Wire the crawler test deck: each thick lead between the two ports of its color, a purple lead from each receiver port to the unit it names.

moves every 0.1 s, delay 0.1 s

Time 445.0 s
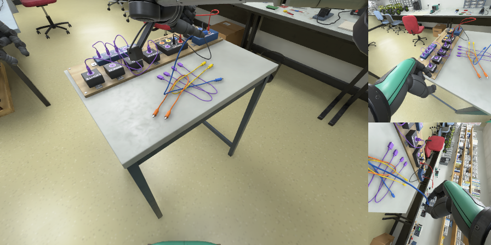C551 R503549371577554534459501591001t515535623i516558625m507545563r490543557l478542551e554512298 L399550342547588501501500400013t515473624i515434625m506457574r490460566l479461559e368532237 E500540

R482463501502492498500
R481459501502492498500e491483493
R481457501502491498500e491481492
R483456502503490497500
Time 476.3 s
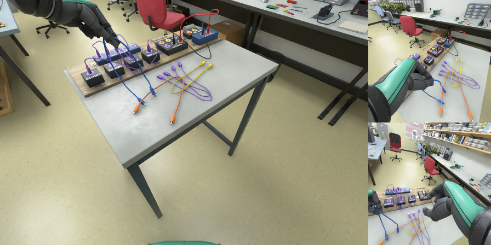C551 R493518372460589522492472596015t515526624i515568626m507544574r490540565l479539559e579521295 L448552366556583506510500401000t511458625i517451625m506455563r490457556l478458551e381539269 E500540

R507520508519479482500e514511495 L494479510500495500500
R505521507519479483500e513511495 L495480511500495500500
R503523506518479483500 L495481513500494500500
R501523506518478482500 L495482515500494500500
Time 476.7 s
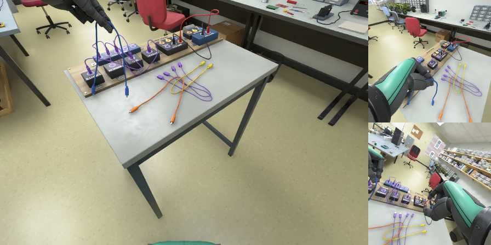C551 R496526376473589536456455578014t515526624i515568626m507544574r490540566l479539560e585526293 L446544370556583509516500401000t511458625i517451625m506455563r490457556l478458551e383536272 E500540

R499524505519478482500 L496484516500493500500
R498524505519478483500 L496488515500494500500
R497525503519479483500 L497493512500494500500
R497525503519479482500 L498497507
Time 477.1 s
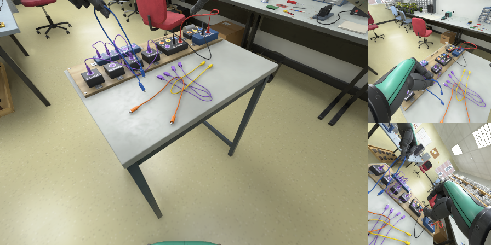C551 R496536378480583551426453548014t515527624i515568626m507544574r490540566l479539560e588531292 L444538376555583514525500403000t511458625i517451625m506455563r490457556l478458551e387533277 E500540

R496524503519478482500
R496524504518478482500
R496525504518478482500
R496528504519479482500
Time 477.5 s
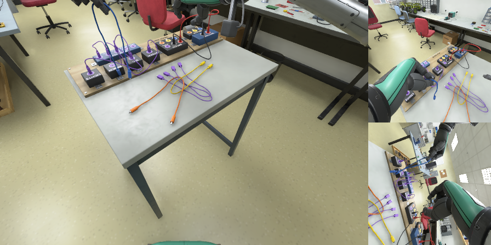C551 R495545380481573566407465512014t515527624i515568626m507544574r490540566l479539560e588536292 L443537378554583516528500404000t511458625i517451625m506455563r490457556l478458551e388533278 E500540

R496531505519479483500
R495533505515482486500
R496531506511487489500
R497524505506493494500
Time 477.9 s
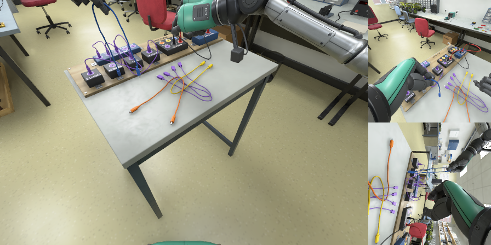C551 R493557383476560577403488479014t515527624i515568626m507544574r490540566l479539560e585543293 L443537378554583516528500404000t511458625i517451625m506455563r490457556l478458551e388533278 E500540

R497516503503497497500e496505501
R498508501e499500501
hold
Rt500501500
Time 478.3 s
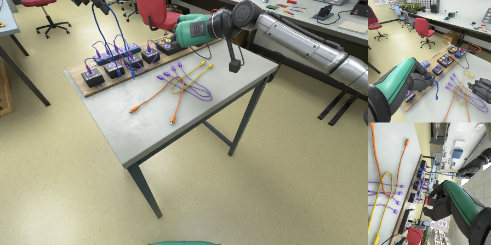C551 R491564384474557578404495472014t515527624i515568626m507544574r490540566l479539560e583546293 L443537378554583516528500404000t511458625i517451625m506455563r490457556l478458551e388533278 E500540

hold
R501499500
hold
hold
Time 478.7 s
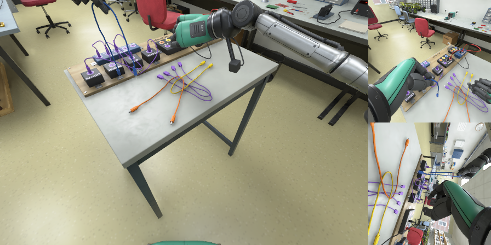C551 R492564384474557578404495472013t515527624i515568626m507544574r490540566l479539560e583546293 L443537378554583516528500404000t511458625i517451625m506455563r490457556l478458551e388533278 E500540

hold
hold
hold
hold
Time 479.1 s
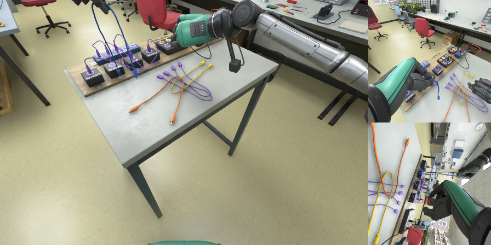C551 R492564384474557578404495472013t515527624i515568626m507544574r490540566l479539560e583546293 L443537378554583516528500404000t511458625i517451625m506455563r490457556l478458551e388533278 E500540

hold
hold
hold
hold
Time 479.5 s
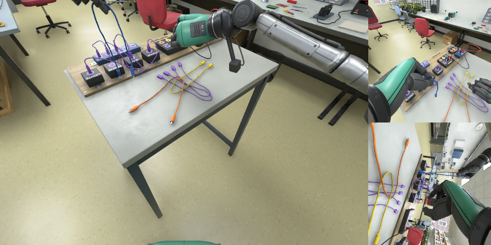C551 R492564384474557578404495472013t515527624i515568626m507544574r490540566l479539560e583546293 L443537378554583516528500404000t511458625i517451625m506455563r490457556l478458551e388533278 E500540

hold
hold
hold
hold
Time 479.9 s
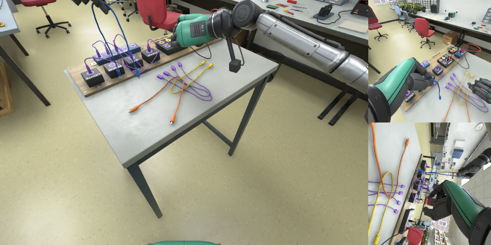C551 R492564384474557578404495472013t515527624i515568626m507544574r490540566l479539560e583546293 L443537378554583516528500404000t511458625i517451625m506455563r490457556l478458551e388533278 E500540

hold
hold
hold
hold
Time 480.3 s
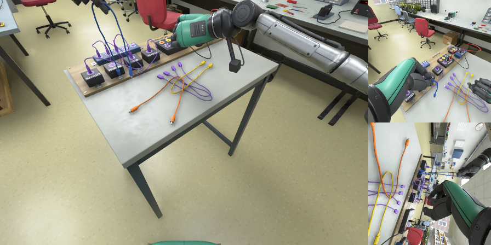C551 R492564384474557578404495472013t515527624i515568626m507544574r490540566l479539560e583546293 L443537378554583516528500404000t511458625i517451625m506455563r490457556l478458551e388533278 E500540

hold
hold
hold
hold
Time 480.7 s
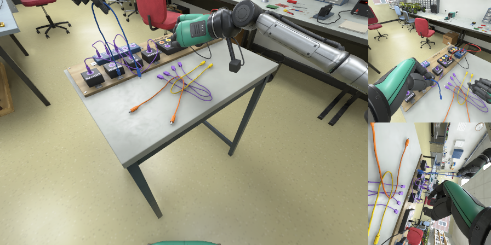C551 R492564384474557578404495472013t515527624i515568626m507544574r490540566l479539560e583546293 L443537378554583516528500404000t511458625i517451625m506455563r490457556l478458551e388533278 E500540

hold
hold
hold
hold
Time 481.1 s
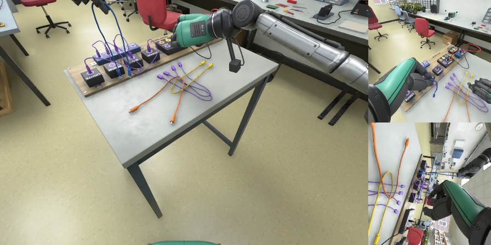C551 R492564384474557578404495472013t515527624i515568626m507544574r490540566l479539560e583546293 L443537378554583516528500404000t511458625i517451625m506455563r490457556l478458551e388533278 E500540

hold
hold
hold
hold
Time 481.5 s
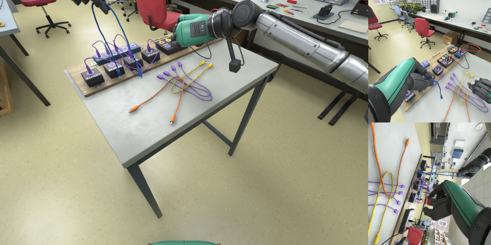C551 R492564384474557578404495472013t515527624i515568626m507544574r490540566l479539560e583546293 L443537378554583516528500404000t511458625i517451625m506455563r490457556l478458551e388533278 E500540

hold
hold
hold
hold
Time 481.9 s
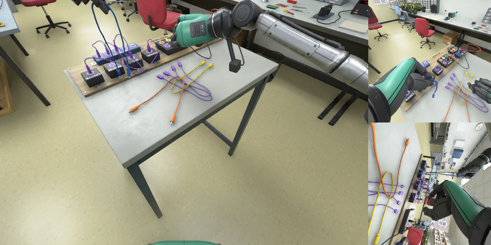C551 R492564384474557578404495472013t515527624i515568626m507544574r490540566l479539560e583546293 L443537378554583516528500404000t511458625i517451625m506455563r490457556l478458551e388533278 E500540

hold
hold
hold
hold
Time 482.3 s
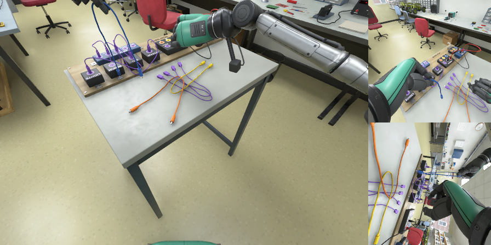C551 R492564384474557578404495472013t515527624i515568626m507544574r490540566l479539560e583546293 L443537378554583516528500404000t511458625i517451625m506455563r490457556l478458551e388533278 E500540

hold
hold
hold
hold
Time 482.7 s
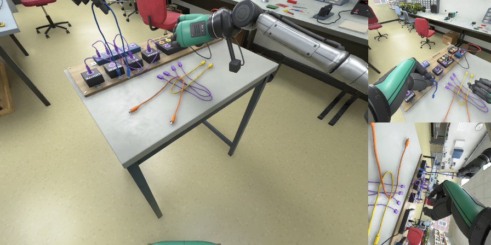C551 R492564384474557578404495472013t515527624i515568626m507544574r490540566l479539560e583546293 L443537378554583516528500404000t511458625i517451625m506455563r490457556l478458551e388533278 E500540

hold
hold
hold
hold
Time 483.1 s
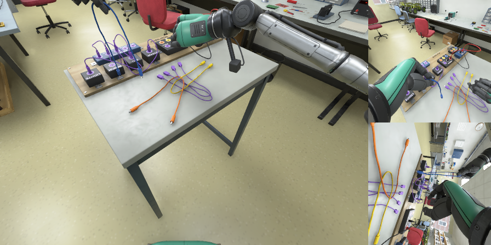C551 R492564384474557578404495472013t515527624i515568626m507544574r490540566l479539560e583546293 L443537378554583516528500404000t511458625i517451625m506455563r490457556l478458551e388533278 E500540

hold
hold
hold
hold
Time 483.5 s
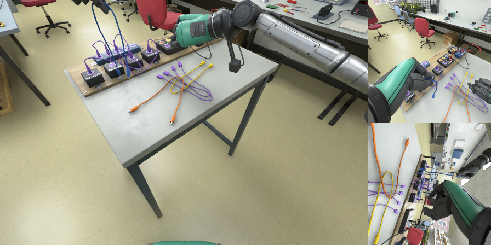C551 R492564384474557578404495472013t515527624i515568626m507544574r490540566l479539560e583546293 L443537378554583516528500404000t511458625i517451625m506455563r490457556l478458551e388533278 E500540

hold
hold
hold
hold
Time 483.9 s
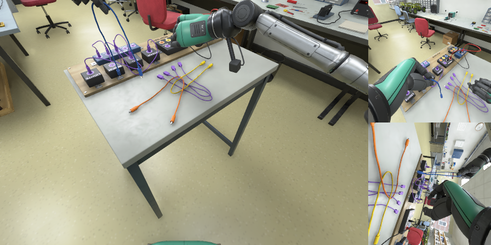C551 R492564384474557578404495472013t515527624i515568626m507544574r490540566l479539560e583546293 L443537378554583516528500404000t511458625i517451625m506455563r490457556l478458551e388533278 E500540

hold
hold
hold
hold
